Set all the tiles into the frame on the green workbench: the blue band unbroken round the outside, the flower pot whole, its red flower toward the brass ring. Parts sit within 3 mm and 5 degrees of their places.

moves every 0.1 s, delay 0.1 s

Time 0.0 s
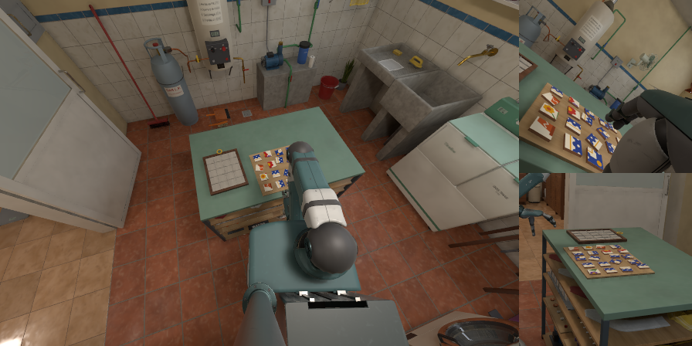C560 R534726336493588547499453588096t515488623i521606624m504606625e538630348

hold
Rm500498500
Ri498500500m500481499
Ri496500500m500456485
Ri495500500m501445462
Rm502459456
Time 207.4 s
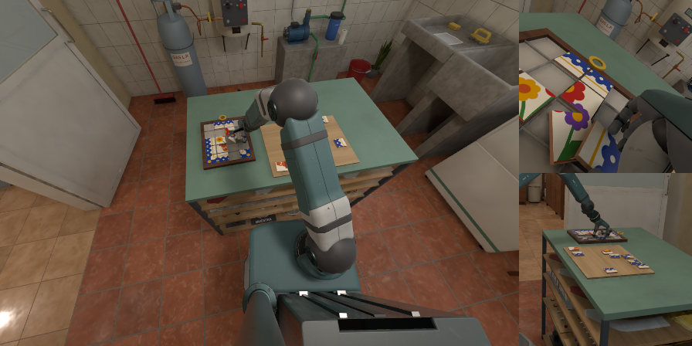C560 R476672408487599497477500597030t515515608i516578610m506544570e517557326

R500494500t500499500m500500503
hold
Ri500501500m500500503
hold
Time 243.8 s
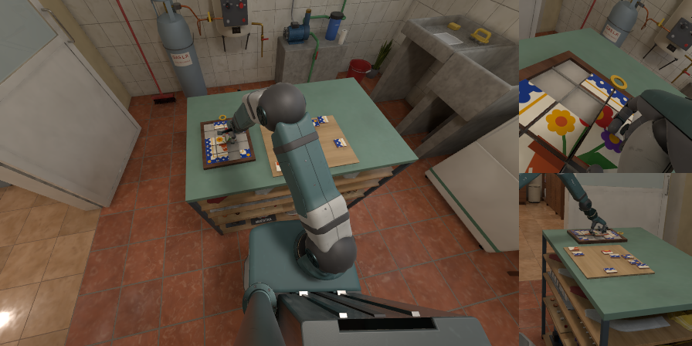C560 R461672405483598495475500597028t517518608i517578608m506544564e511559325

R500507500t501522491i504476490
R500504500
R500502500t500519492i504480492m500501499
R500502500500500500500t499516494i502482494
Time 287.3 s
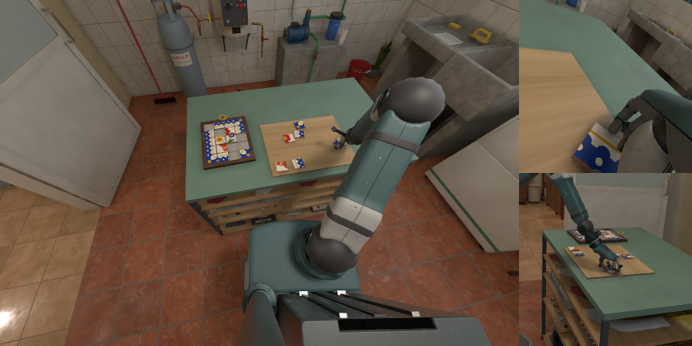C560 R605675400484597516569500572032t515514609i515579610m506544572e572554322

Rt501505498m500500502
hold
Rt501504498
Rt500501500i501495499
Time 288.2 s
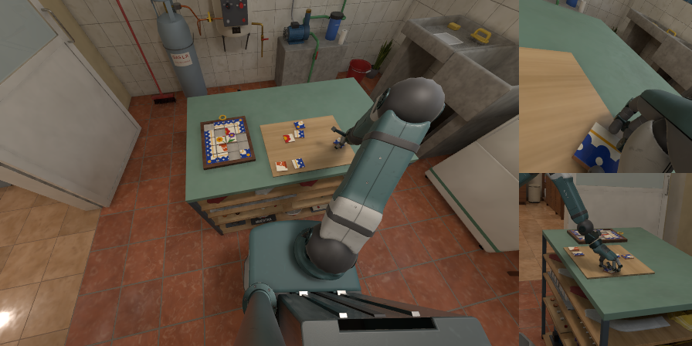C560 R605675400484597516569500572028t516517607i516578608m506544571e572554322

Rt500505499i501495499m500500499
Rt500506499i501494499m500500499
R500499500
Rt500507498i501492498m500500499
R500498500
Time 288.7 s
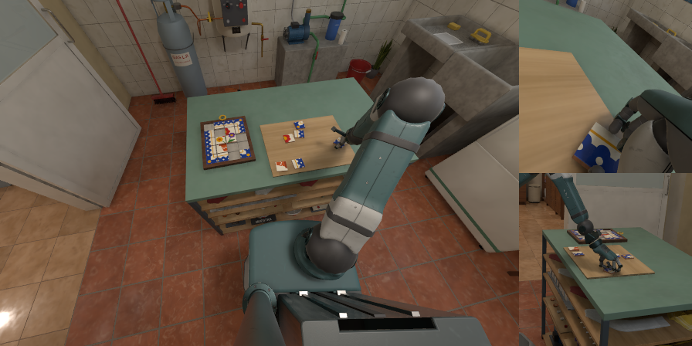C560 R605675400484597516569500572028t516517607i516578608m506544570e572554322

R500497500t501509498i501491498m500500499
R498494500
R495489501500499500500t500510498i501490497m500500499
R486487505500497500500
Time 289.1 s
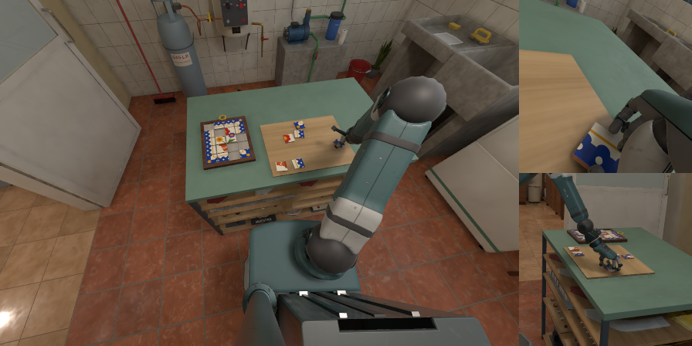C560 R604674400484597516569500572028t517518607i516578608m506544569e572553322

R472490509500494500500t500511497i502489496m500500499
R459493512500492500500
R450495514500490500500t501512496i502487496m500500499
R446496513500490501500
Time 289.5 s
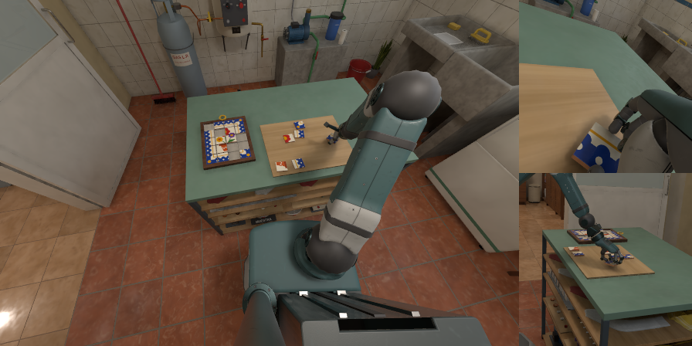C560 R589669405482597514561499579028t517518607i516578608m506544568e564550321

R444497511500490501500t500513496i502486496m500500499
R444497509500489501500
R443497507500489500500t499514496i502485495m500500499
R443498505500489500500
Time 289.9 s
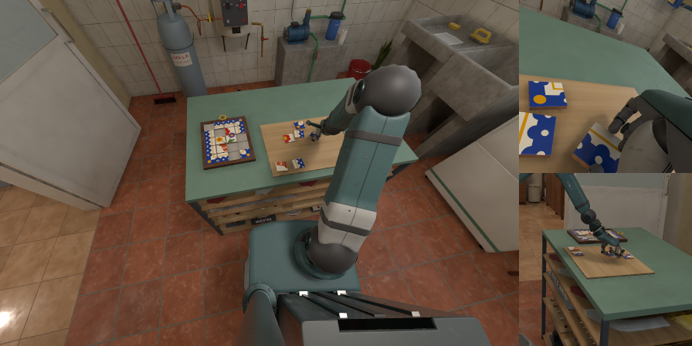C560 R567668408480597511548500588028t517518607i516579608m506544567e555548322

R443499503500489501500t500515495i502483494m500500499
R443499500500489501500
R442499498500489501500t501516495i503482494m500501499
R442499495500489501500t500517494
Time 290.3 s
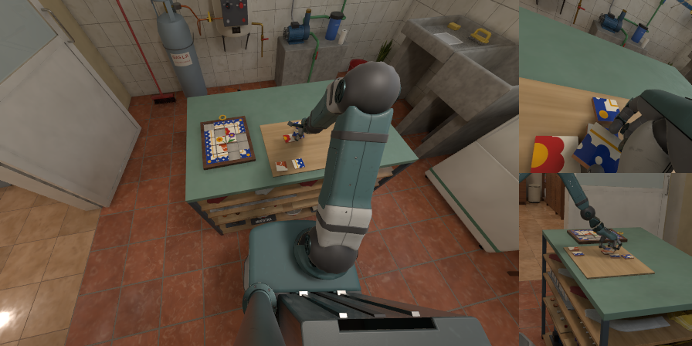C560 R544668408479597508534500594028t517518608i516579608m506544566e546547322

R443499493500489501500
R444499491500489501500t500518494i503481493m500500499
R444500489500489501500
R444500487500489501500t500519493i503479492m500500499
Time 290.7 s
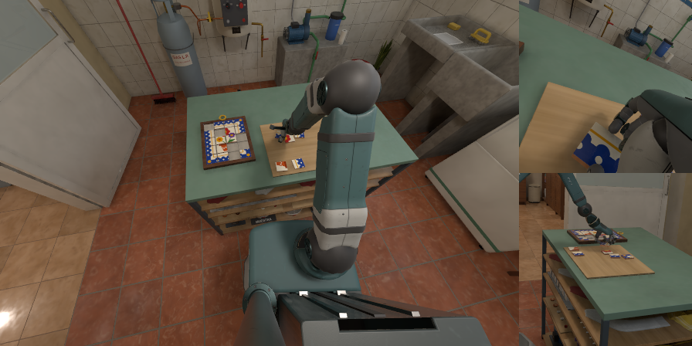C560 R521668404477597504519500598028t517518608i516579609m506545565e537546321

R445500484500489501500
R446501481500489501500t501520492m500500499
R446501479500489501500t501521492i504478491
R447501478500488500500
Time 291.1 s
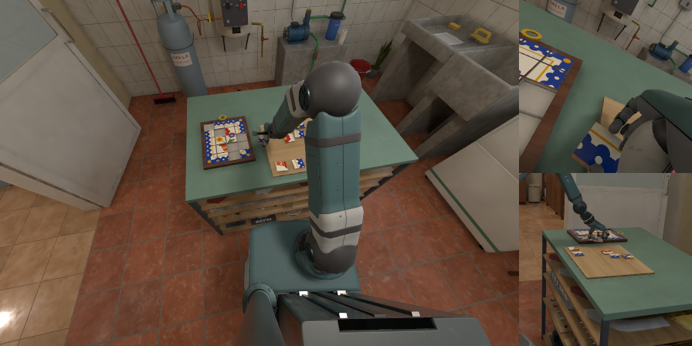C560 R499668397476597501503500600028t517519608i516579609m506545564e528546319

R448501475500488500500
R450501473500489501500t500522491i504476490m500500499
R453502472500490501500
R458503474500490501500
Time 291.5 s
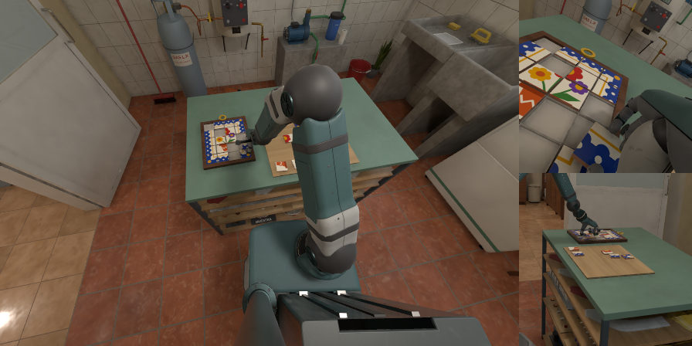C560 R480669386476597497487500599028t517519608i516579609m506545563e520545315

R465503477500492500500
R474503482500494500500
R484503488500496500500
R491503493
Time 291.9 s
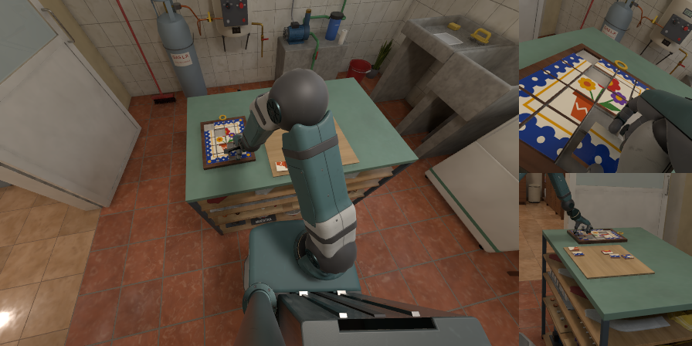C560 R469670379477597495478500597028t517519608i516579609m506545563e515546313

hold
hold
hold
R499502499500496497500
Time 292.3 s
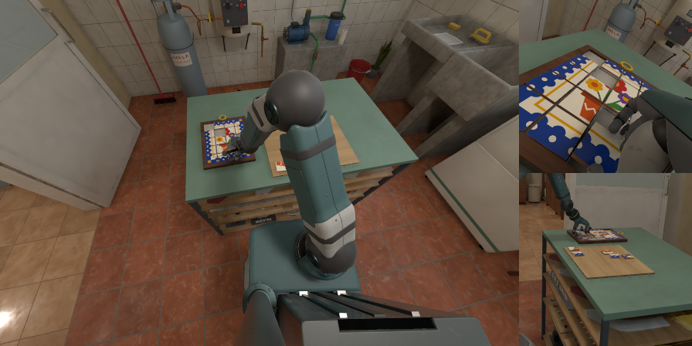C560 R468671378477597495477500597028t517519608i516579609m506545563e514546313

R499505499501493494500
R500506500501494496500
R500505500
R500503500
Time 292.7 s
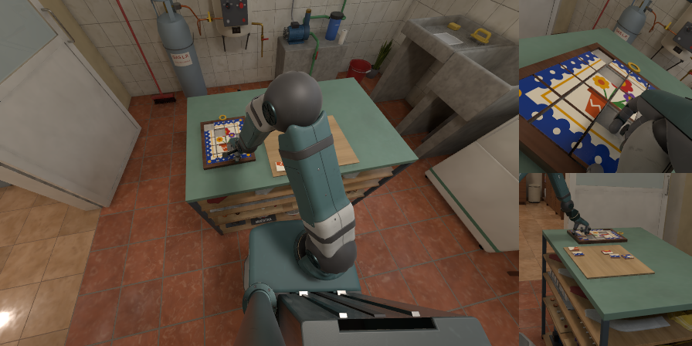C560 R468673378482598494470500595028t517519608i516579609m506545563e513547314

R500503500500500500500
R500503500
R501504500t500521491i504478491
Rt499517493i503481494
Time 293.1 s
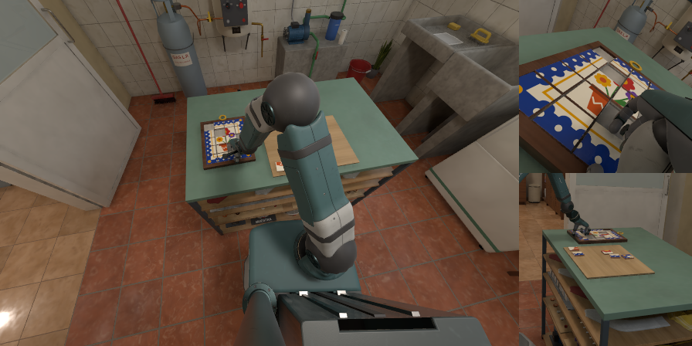C560 R468674378482598495470500595028t517519608i516579609m506545563e513548315

Rt499514494i502483495
Rt498512495i501485496
R500501500t498511495i501486495
Rt498510496i501487496
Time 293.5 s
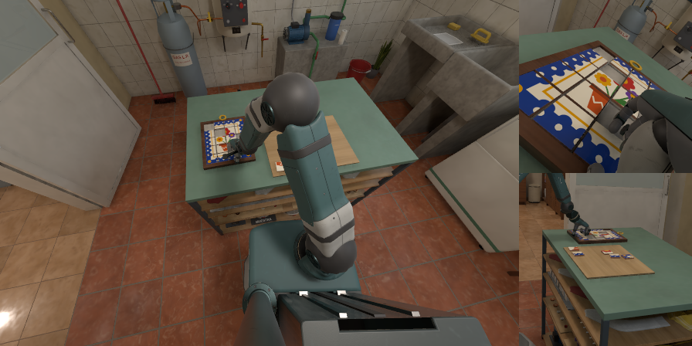C560 R468674378482598495470500595028t517519607i516579609m506545563e513548315

Ri502487496
Rt499507497i502490497
Rt500502499i501496499
Rt500499500i499501502
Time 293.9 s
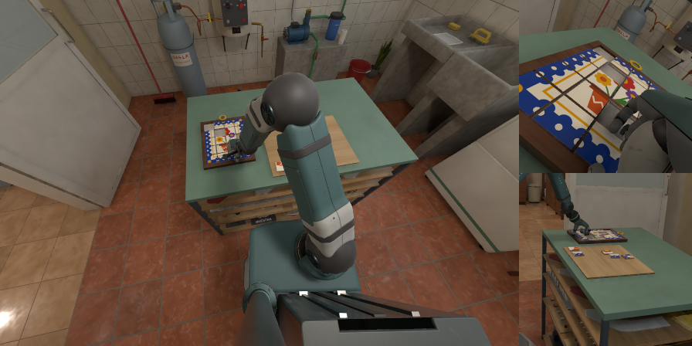C560 R468674378482598495470500595028t517519607i516580609m506545563e513548315

Rt499497502i499503505
Rt499496504i499505507
hold
Ri500505504
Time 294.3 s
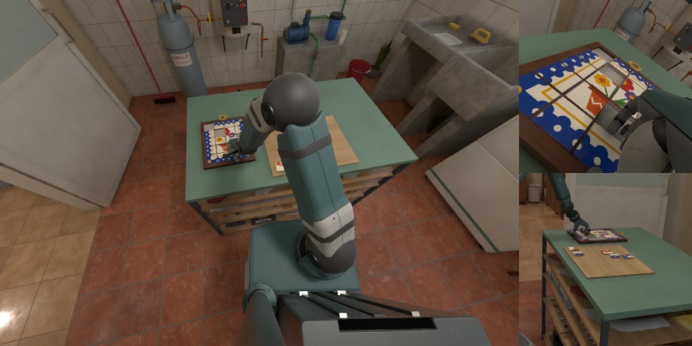C560 R468673378482598495470499595031t516516610i516579614m506545563e513548315

Ri500507503
Rt500498500i500508503
R499503499i499509503
R499501500t500498500i499510503
R501496501499500499500t500499500i499511503
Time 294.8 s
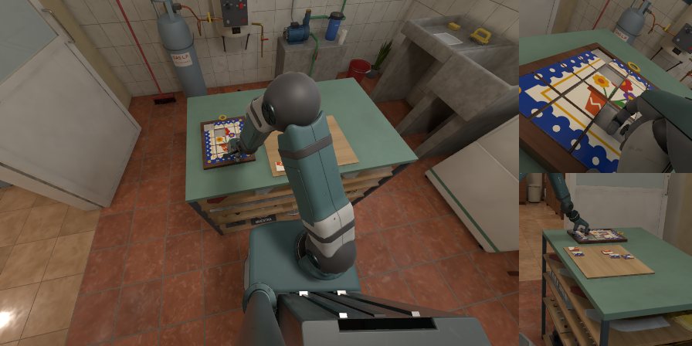C560 R468673378482598495470499595033t516514610i516580615m506545563e513547315

R507491502500500499500t500500501i499508501m500500501
R520486502501500497500t499498502i500496496m500499505
R533488504502501496500t499500498i500491493m500499511
R543491505503501495500t499500499
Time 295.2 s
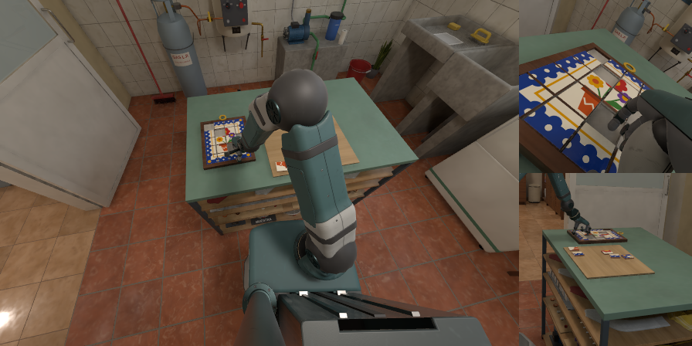C560 R474669379485599496470499595037t516513611i515586615m506544566e518544312

R549494504503501494500t500506498i501493501m500500505
R552496502503501493500t500500499i500499498m500500502
R553497501502501493500t500504500i501495498m500500499
R554498498502501493500t500507500i501491497m500500497
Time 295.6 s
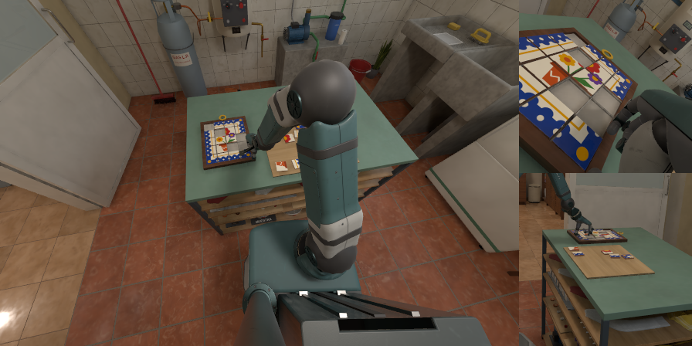C560 R494667380493600501472497596030t516515609i515579612m506543574e527540310

R554499496502501492500t500498500i500502499m500500501
R553500493502501492500m500500502
R552501491502501492500
R552502488502501492500
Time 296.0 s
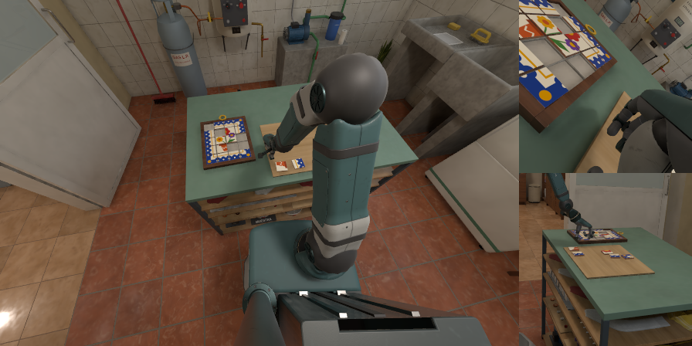C560 R515667378504600504473497596031t516515609i516579610m506543574e535537308

R552503485501501492500
R549504484501501492500
R545505483500501492500
R538506484500501493500
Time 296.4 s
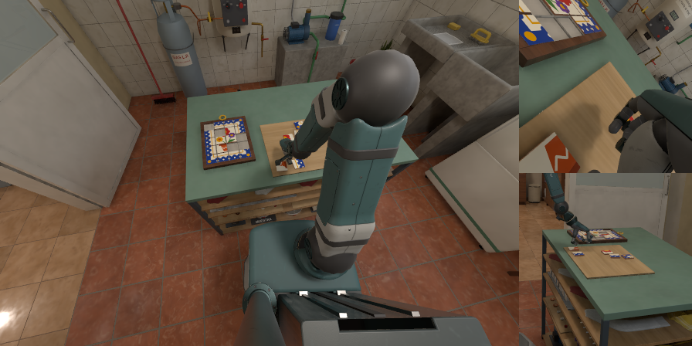C560 R535668372515599506474498597033t516514609i516580610m506543574e541536306

R530506487500501495500
R520507491500501496500
R512506495
R506504498
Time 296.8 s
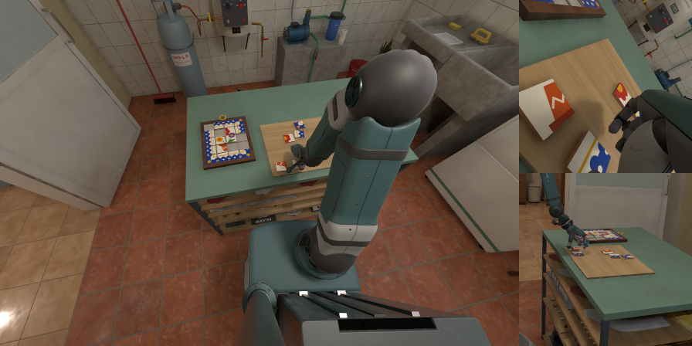C560 R546671367521597506475500597033t516514609i516580610m506543574e544536307

hold
hold
R500500500
R500501500
R500505500
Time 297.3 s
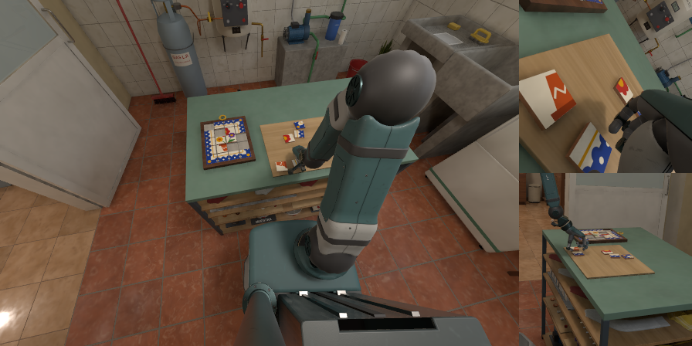C560 R547671367522597506476500597033t516514609i516580610m506543574e545536307

R500509501
R500510501
R500509500500499500500
R500505500
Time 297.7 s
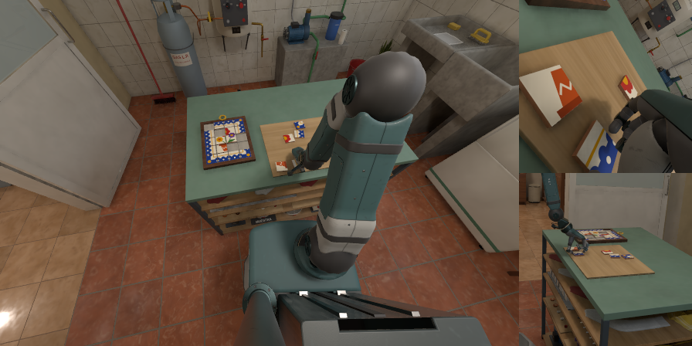C560 R547675367522597506475500597033t516514609i516580610m506543574e545539311

R500502500
R500501500500500500500
Rt501504498i501496498
Rt500506499i500494499m500500499
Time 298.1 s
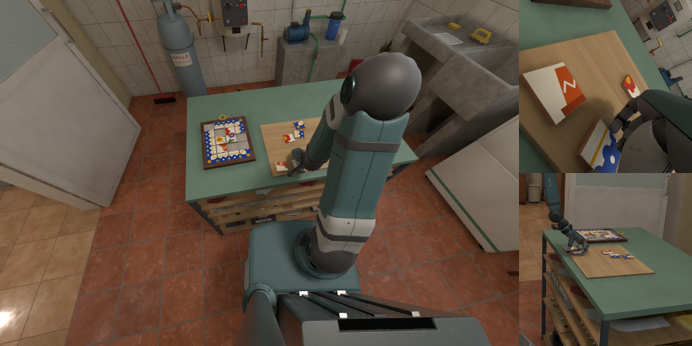C560 R547676367522597506475500597033t516514609i516580610m506543574e545539312

Rt501514497i502486496m500500497
Rt501520495i503481494
Rt501517496i502484495m500500497
R501500504500502502500i502484494m500500497
